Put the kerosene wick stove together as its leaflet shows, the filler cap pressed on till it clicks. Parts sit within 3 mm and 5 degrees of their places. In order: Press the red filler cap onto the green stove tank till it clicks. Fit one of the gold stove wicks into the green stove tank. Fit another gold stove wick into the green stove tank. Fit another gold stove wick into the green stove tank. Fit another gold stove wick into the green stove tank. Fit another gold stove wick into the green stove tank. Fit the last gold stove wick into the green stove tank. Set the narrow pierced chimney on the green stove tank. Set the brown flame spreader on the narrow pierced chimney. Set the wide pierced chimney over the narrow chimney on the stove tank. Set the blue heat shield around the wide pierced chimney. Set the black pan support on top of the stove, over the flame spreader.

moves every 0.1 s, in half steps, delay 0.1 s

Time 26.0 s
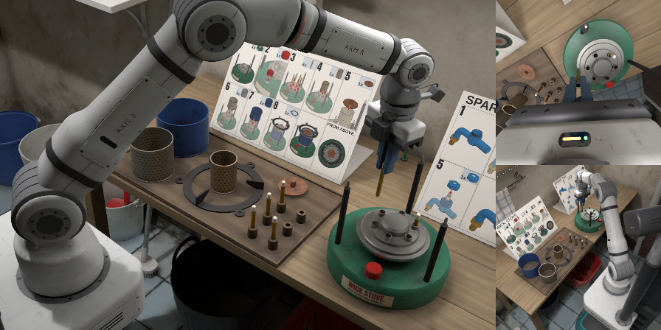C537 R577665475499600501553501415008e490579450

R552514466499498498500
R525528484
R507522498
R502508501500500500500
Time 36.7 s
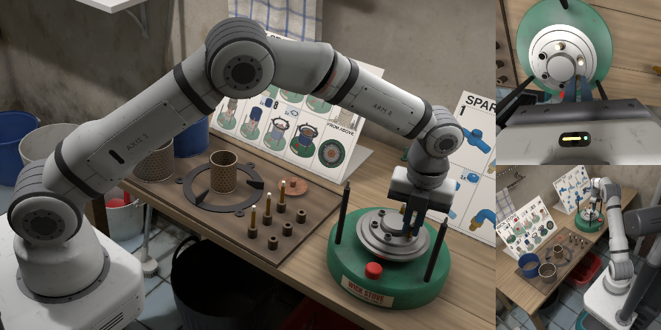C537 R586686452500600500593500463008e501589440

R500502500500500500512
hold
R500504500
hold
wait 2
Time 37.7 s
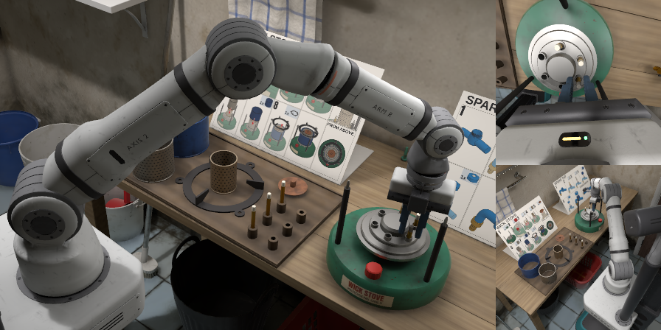C537 R586686452500600500593500463020e501589440

R481444524500506500500
R465452549500512500500
R448474571499520502500
R439496583499526502500
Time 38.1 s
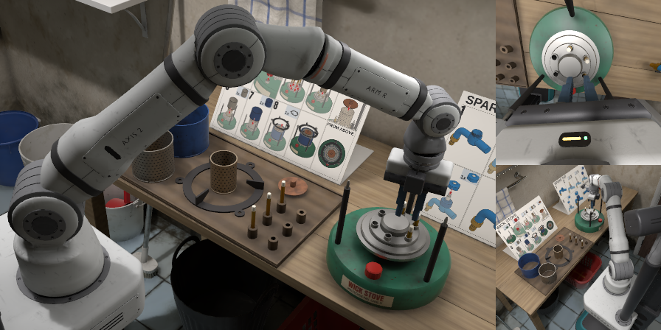C537 R582677457500600500591500459020e496584442

R434508588500528500500
R430510587502528501503
R421510581502528501500
R417512574502528501500
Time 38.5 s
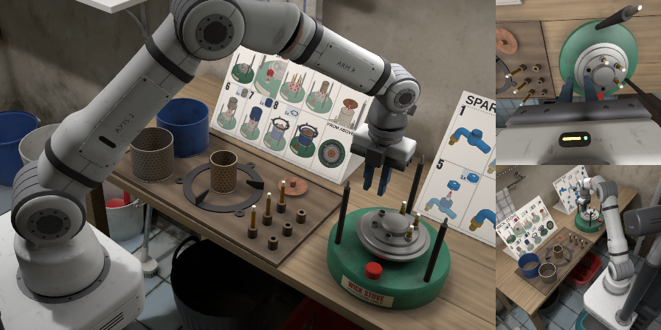C537 R568677475500600500582500442021e488578449

R411512566500528500500
R406510560499528502500
R404510554501528502500
R403512549502526501500
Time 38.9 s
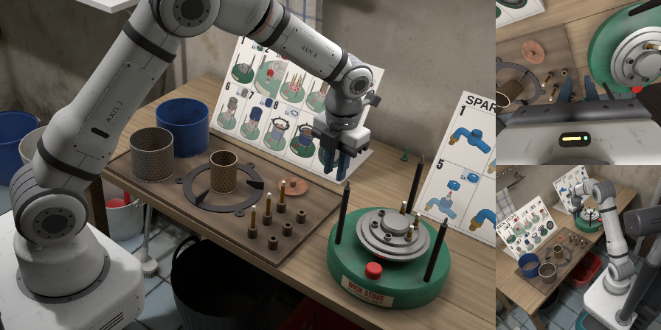C537 R550679489500600500568500427023e478572455

R404522543502522501500
R415532540501518502500
R446540525499510502500
R474540512
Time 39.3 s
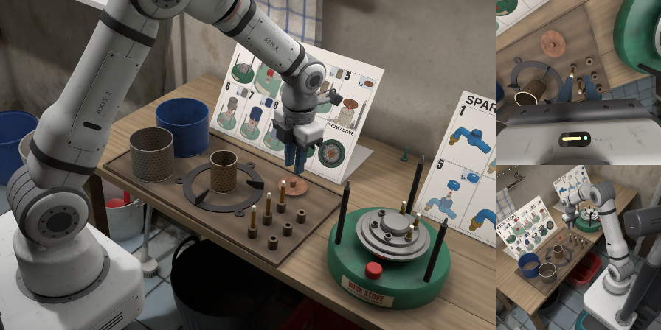C537 R530684498500600500555500416023e469567458

R491526504
R498508501502500501500
hold
hold
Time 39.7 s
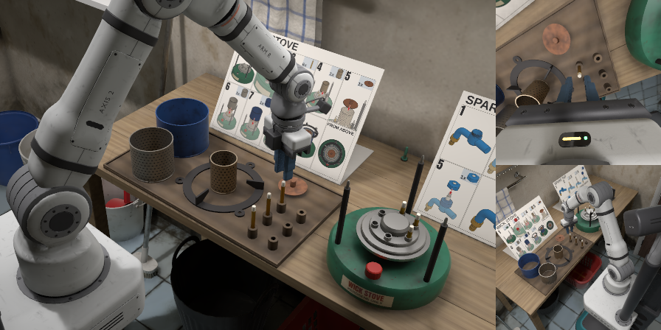C537 R527689500500600500553500415023e469568460

R502514499
R505528497
R505538497
R502534499
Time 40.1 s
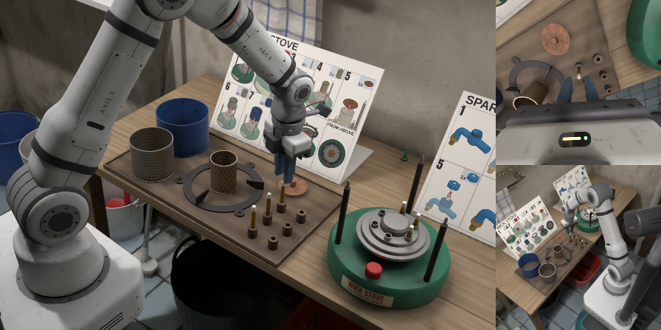C537 R527692499500600500553501415023e471569461

R500526500
R500516500
hold
hold
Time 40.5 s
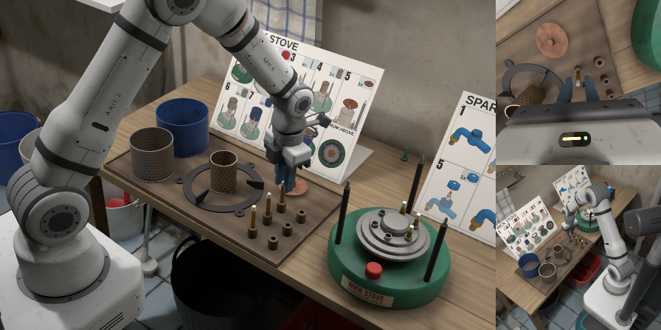C537 R527698499500600500553501415023e474572463

R500500500498500499477
hold
hold
hold
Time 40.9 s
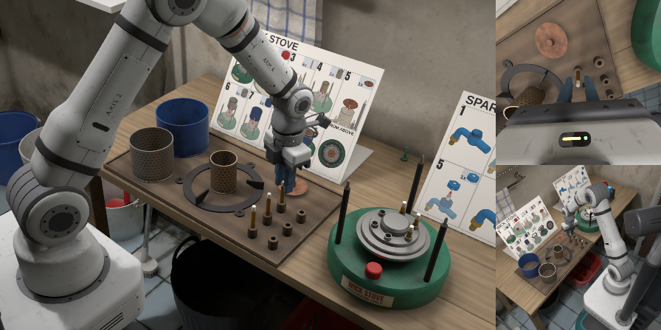C537 R528698499500600500553500415018e474572463

hold
hold
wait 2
R498490499
R498476499
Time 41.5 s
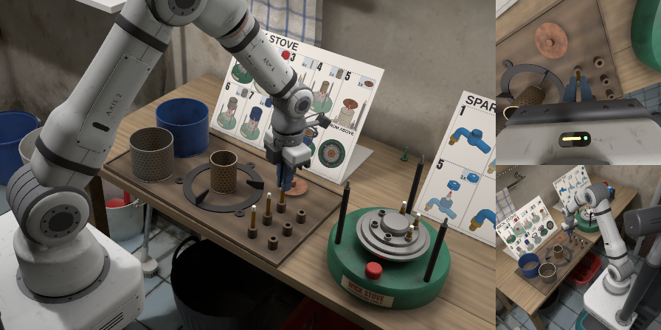C537 R528698499500600500553500415008e474572463

R498460499
R503450497
R519440489500504500500
R541434478500508500500
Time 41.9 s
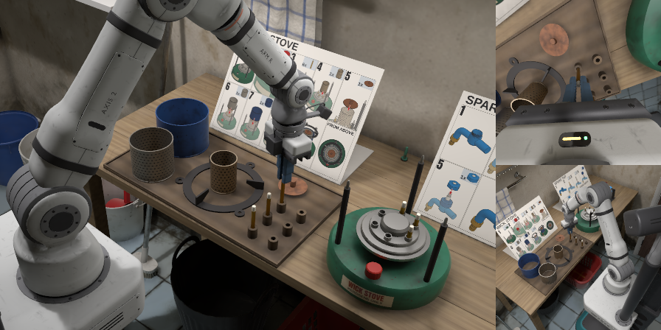C537 R527691499500600500553500415008e470569461

R562442467500512500500
R579454456500516500500
R587464450500520500500
R588466446500520500500
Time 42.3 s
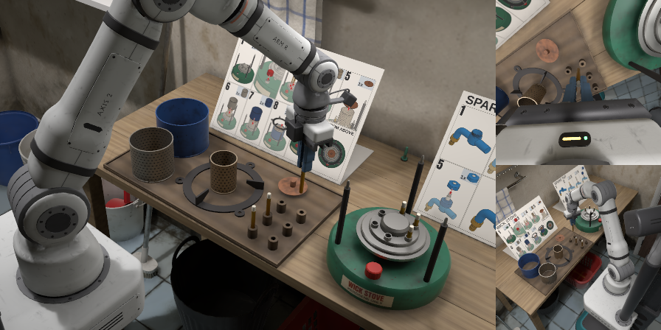C537 R539679493500600500546500411008e472568456

R583468441500520500500
R577466435500518500500
R569466427499518498500
R564466420499520498500
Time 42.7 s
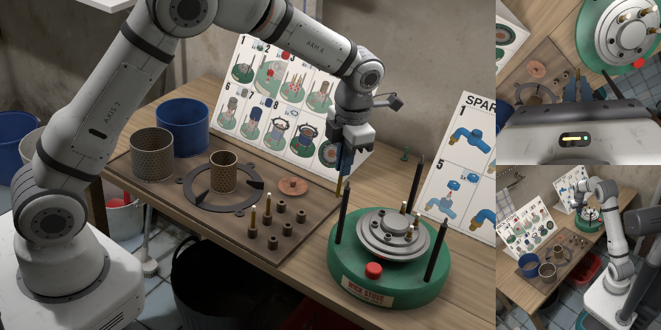C537 R557672481499600500533501406008e479572451

R557468416500520500500
R552470412500518500500
R547480413498514499500
R543494422498510499500
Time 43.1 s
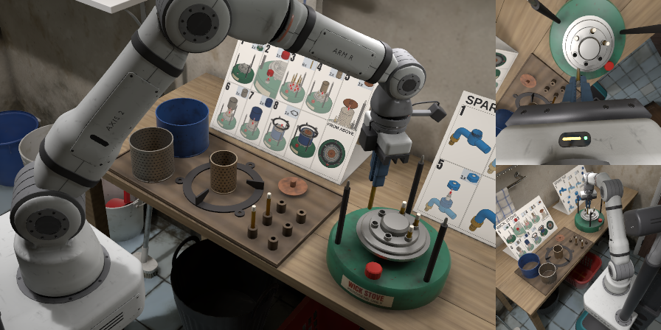C537 R570665463500600500520500402008e485574443

R530516448500506500500
R515530475
R502524494
R500508500
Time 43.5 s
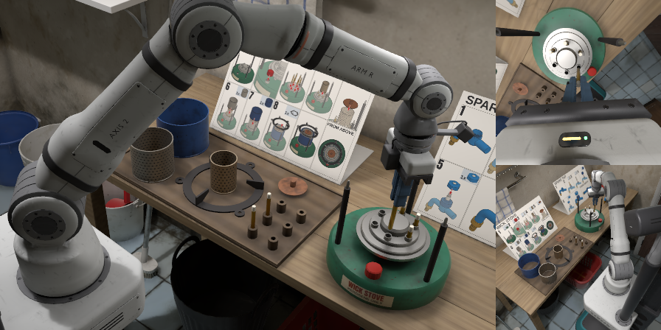C537 R576668452500600500515500401008e489577439

hold
hold
R500508500
R498514499
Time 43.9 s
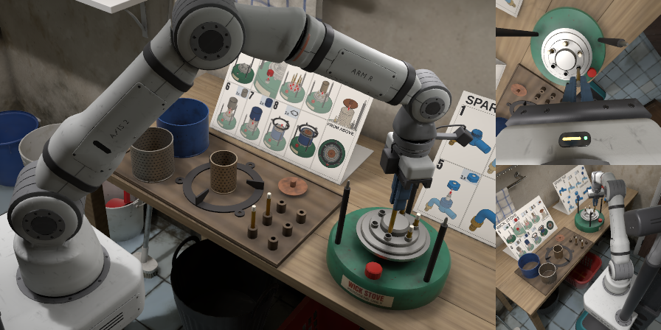C537 R576669452500600500515500401008e490577439

R498518499
R500520500
R500532500
R500546500
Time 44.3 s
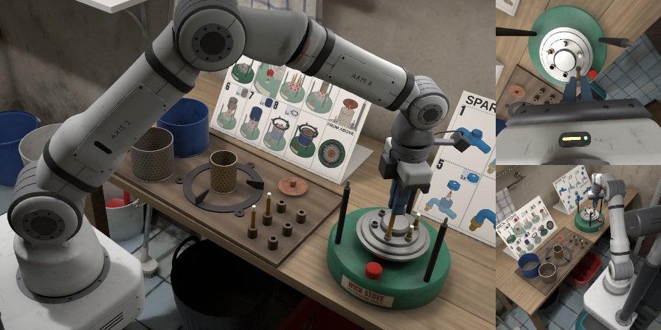C537 R576672452500600500515500401008e491578439

R500554500
R500550500
R500538500
R500522500
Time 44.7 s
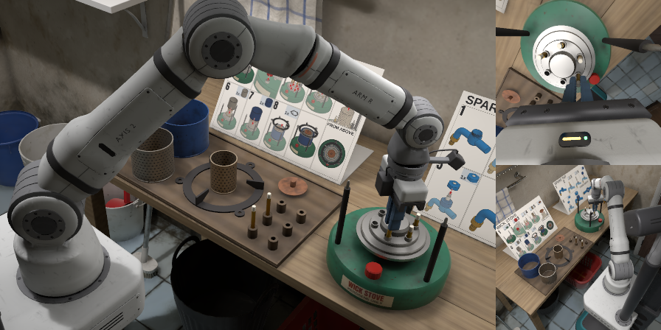C537 R576683452500600500515500401008e494581440

R500508500
R500502500
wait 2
R500500500500500500512
hold
